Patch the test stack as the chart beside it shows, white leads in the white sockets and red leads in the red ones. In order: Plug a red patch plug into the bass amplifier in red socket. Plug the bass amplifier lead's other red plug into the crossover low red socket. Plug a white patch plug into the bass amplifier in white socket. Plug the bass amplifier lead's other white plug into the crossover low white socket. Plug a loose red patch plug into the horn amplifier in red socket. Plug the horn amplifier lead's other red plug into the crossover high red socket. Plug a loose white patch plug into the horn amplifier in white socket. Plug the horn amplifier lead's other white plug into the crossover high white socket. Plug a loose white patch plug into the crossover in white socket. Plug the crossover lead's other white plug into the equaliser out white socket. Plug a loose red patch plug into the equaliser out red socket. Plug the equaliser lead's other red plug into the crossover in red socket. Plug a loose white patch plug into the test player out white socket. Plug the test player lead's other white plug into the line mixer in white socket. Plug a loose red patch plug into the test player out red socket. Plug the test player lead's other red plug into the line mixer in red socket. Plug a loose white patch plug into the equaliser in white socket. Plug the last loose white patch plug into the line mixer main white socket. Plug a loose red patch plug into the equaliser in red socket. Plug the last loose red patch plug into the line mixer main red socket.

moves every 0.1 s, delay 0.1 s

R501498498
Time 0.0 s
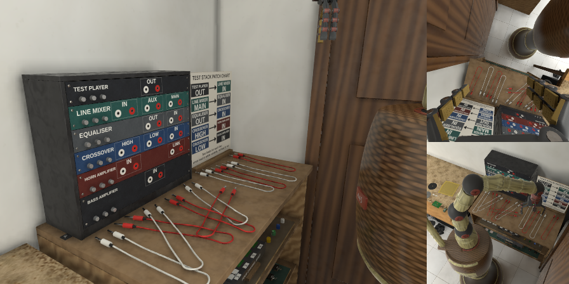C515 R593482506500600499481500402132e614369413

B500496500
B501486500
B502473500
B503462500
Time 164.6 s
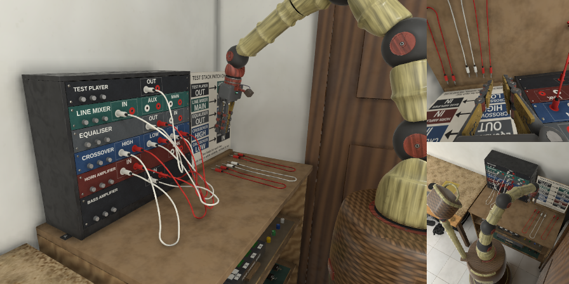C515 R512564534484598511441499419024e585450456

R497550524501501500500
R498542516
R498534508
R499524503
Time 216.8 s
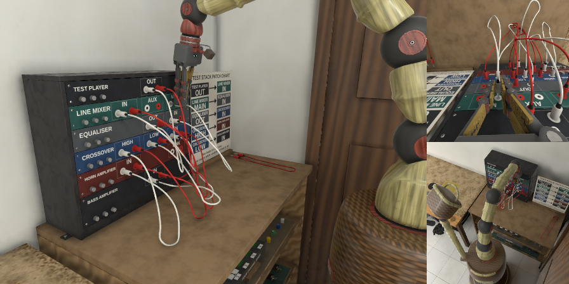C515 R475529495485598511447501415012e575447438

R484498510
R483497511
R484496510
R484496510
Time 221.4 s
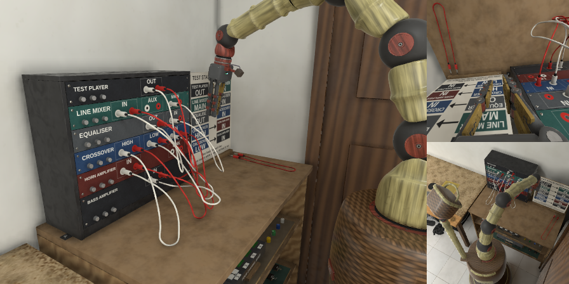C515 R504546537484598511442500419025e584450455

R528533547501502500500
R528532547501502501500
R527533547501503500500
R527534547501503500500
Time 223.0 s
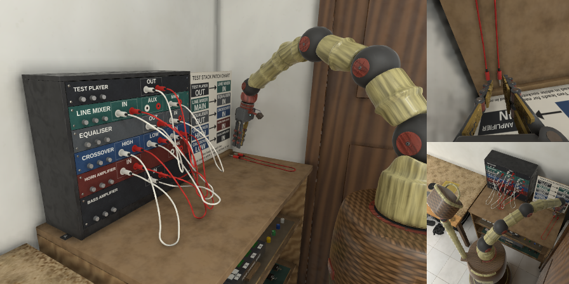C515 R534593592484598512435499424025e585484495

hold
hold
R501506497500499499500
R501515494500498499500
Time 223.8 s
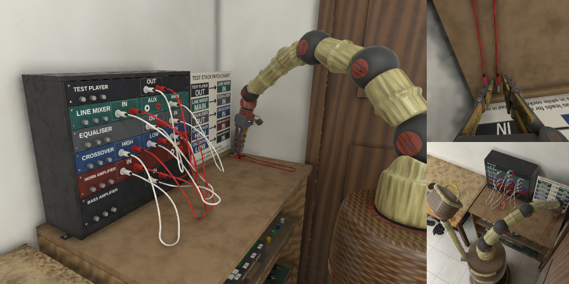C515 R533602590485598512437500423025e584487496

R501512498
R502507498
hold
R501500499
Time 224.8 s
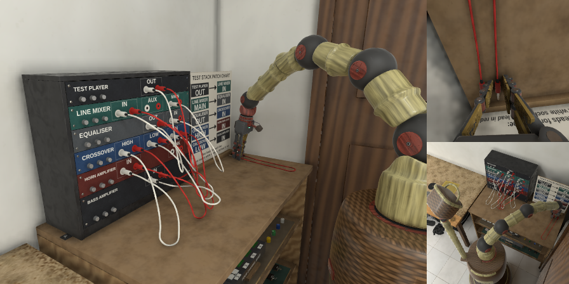C515 R533608590486598512437501422025e583490497

hold
hold
hold
hold
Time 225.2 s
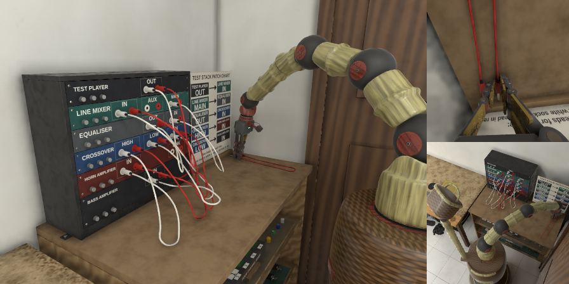C515 R533608590486598512437501422013e583490498

hold
hold
R502493498
R503483497
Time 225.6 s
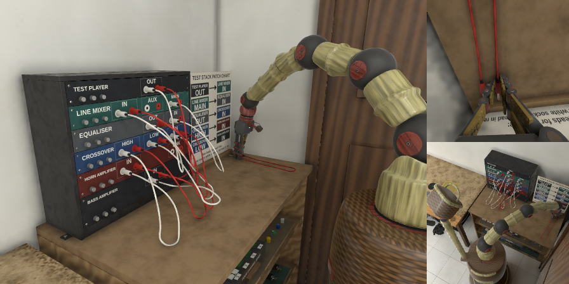C515 R533608590486598512437501422012e583490497

R502468492
R499454483500499500500
R495449472500498500500
R491450462500498500500
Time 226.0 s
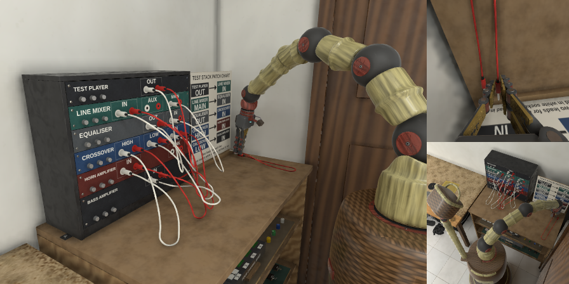C515 R534598587486598513438501422012e585482493

R487454454499498500500
R485457450499498500500
R485461447499498500500
R485465445499497500500
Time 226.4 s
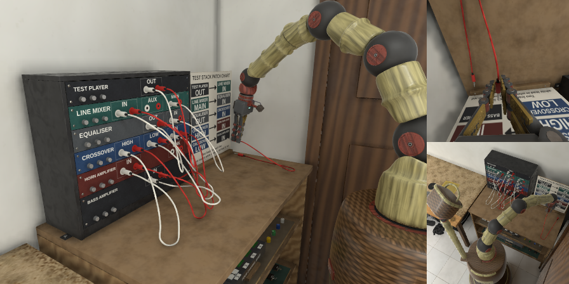C515 R529580570485598513440501420012e586466479

R484466444
R483468443499498500500
R482469443499498500500
R481471443499497500500
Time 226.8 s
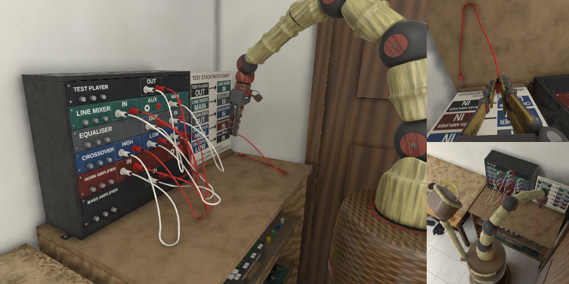C515 R523567548485598513442501419012e588454462

R479471443
R478472443499498500500
R475473443499498501500
R472475444499497501500
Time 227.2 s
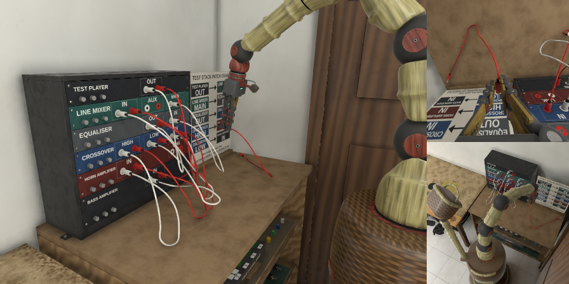C515 R515556526484598512444502417012e591446447

R468476448
R464478454499498500500
R464483466
R467488480
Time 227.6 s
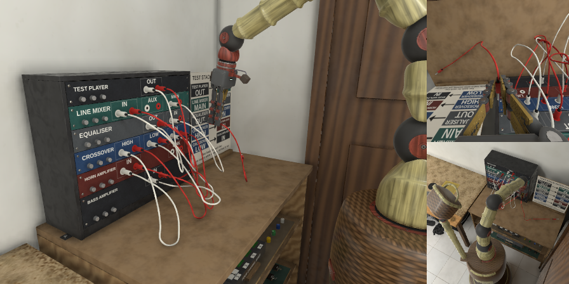C515 R503547506484598512447501415012e591442437

R473494493
R480496501
R487498504
hold
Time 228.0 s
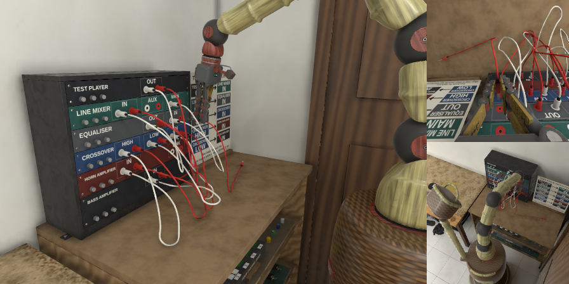C515 R491544501484598511447501415012e585444438

hold
hold
hold
hold
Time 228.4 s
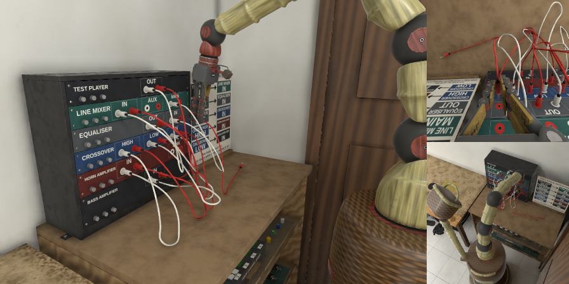C515 R490544502483598511447500415012e584445438

hold
R495497502
R489496505499500499500
R487497506
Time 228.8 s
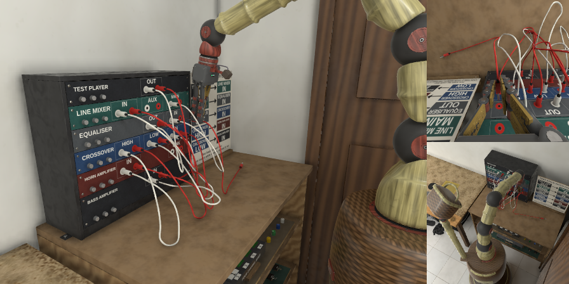C515 R489544502483598511447501415012e583445439

R489499506
R491498505
R493497504
R496497502
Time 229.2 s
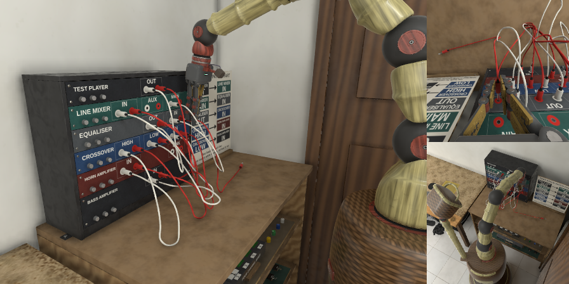C515 R484544505485598510447500415012e579447442

hold
R500498499
R501498499
hold
R498498501
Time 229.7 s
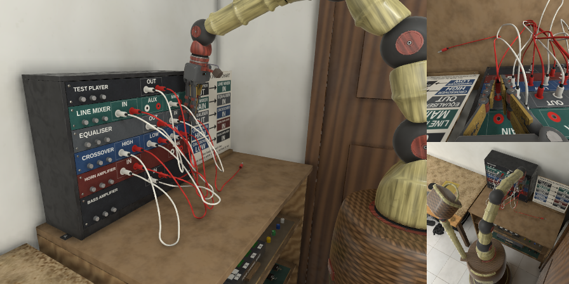C515 R482544506485598510447500415012e578448443

R492498505
R488497508
R486497509
R485497509
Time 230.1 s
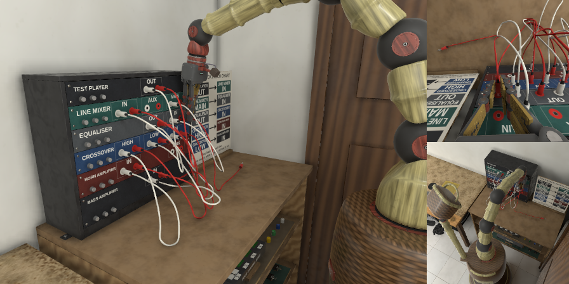C515 R480544508486599509448500415012e575450444

R484496510
R484496510
hold
R493497504
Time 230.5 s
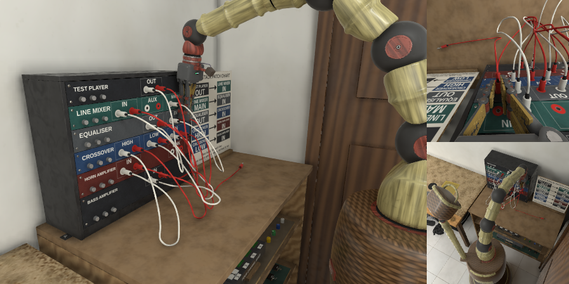C515 R477544509488599508448500415012e570453447

R497498502
R498498501
R499498501
hold
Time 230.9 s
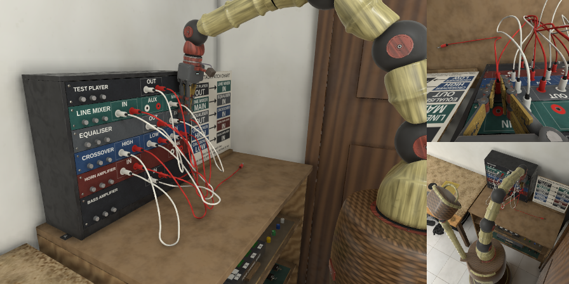C515 R477544509486599509448500415012e571453447

hold
R500498500
R501498499501501502512
R501498498
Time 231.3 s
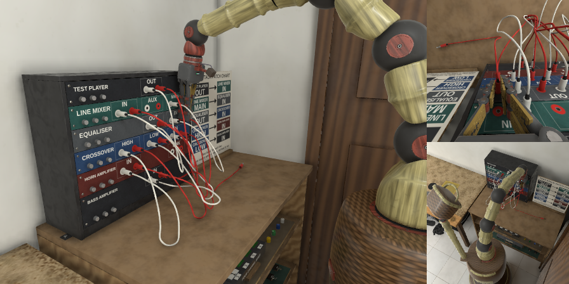C515 R477544509486599509448500415012e572452446

hold
hold
hold
hold
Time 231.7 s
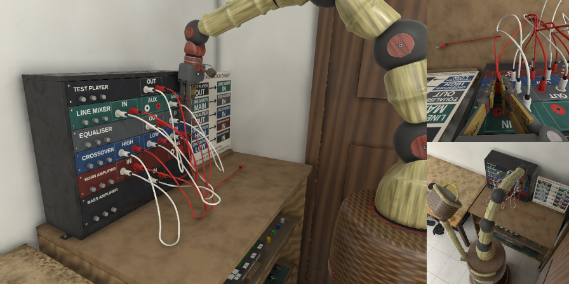C515 R477544509485598510447500415012e573451446

hold
hold
hold
hold
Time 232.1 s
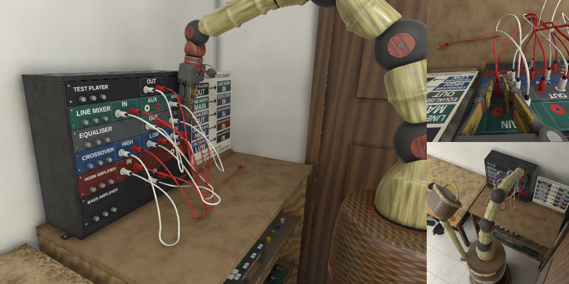C515 R477544509485598510447500415024e573451445

R502496499
R506490496
R513483495
R526480498
R539484505
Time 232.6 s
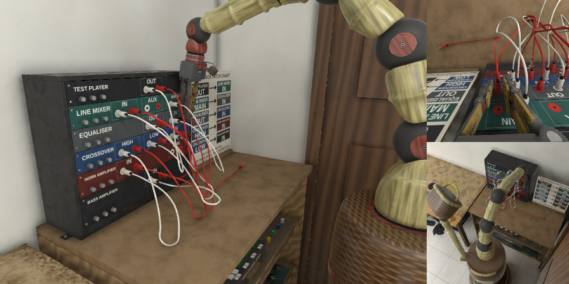C515 R479541508484598510447500415024e576449444

R546498520
R548513534500503499500
R545526542500513499500
R543529543500524499500
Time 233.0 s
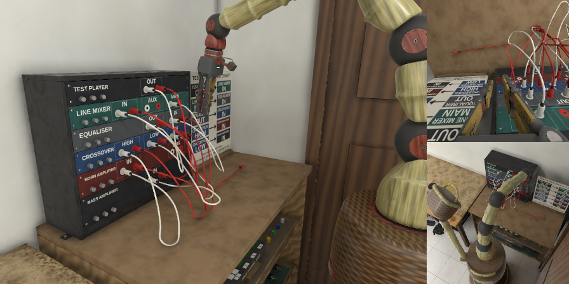C515 R496540515484598510446500416024e585445444

R541530542500532500500
R541532541501536500500
R539535540501537500500
R537537539501537500500
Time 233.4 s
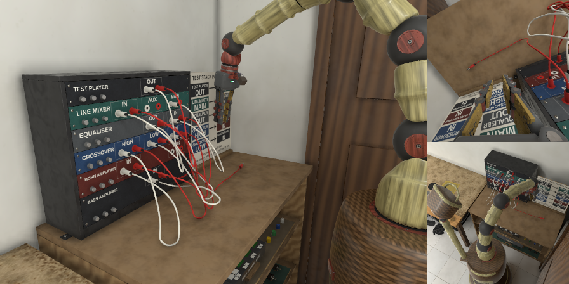C515 R513553533489598515418499443024e587448451

R535541538501538500500
R533543537501538500500
R530548533501537500500
R525549528501535500500
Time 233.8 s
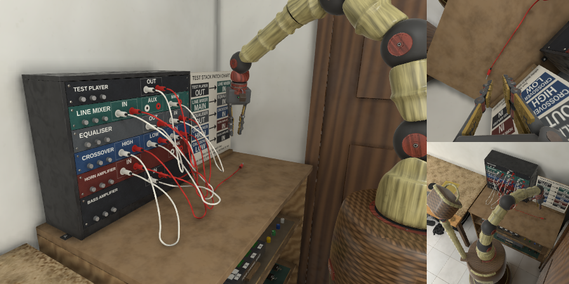C515 R527569549498598518400500491024e586455461

R518544519501528500500
R511536511501519500500
R506526505501510500500
R503518501501504500500
